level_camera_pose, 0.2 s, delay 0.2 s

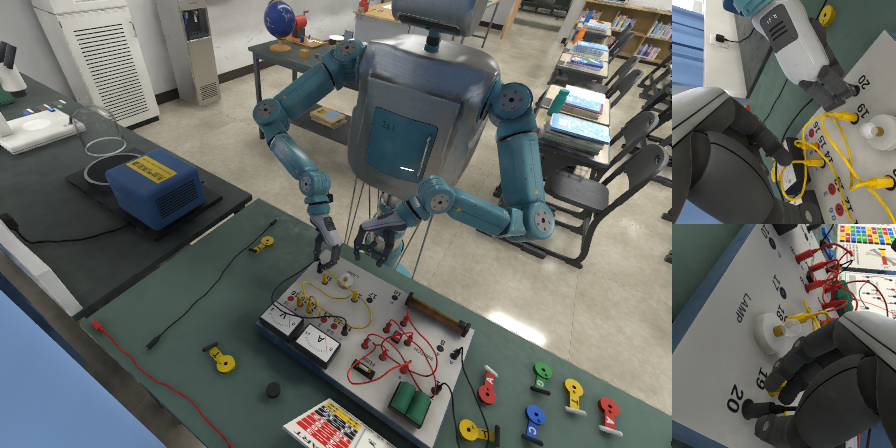R 18 720 609, -25 93 -27, 67 -3 -74, 19, tips 14 30 124, 24 64 125, 7 64 125. L 131 604 526, -14 89 -43, 95 0 -31, 24, tips 15 -20 124, 15 -73 125, 6 -44 74. Base. Camera 793, 6 68 73, 100 -8 0
R504680402475593473567497426019t500500500i500500500m500500500 L533651382486589457595500469024t500500500i500500500m500500500 B500500500

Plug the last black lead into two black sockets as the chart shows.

R507662407475593473569497427018t501501500i499500500m500499501 L530651388488593466594500466017t500497500i500504500
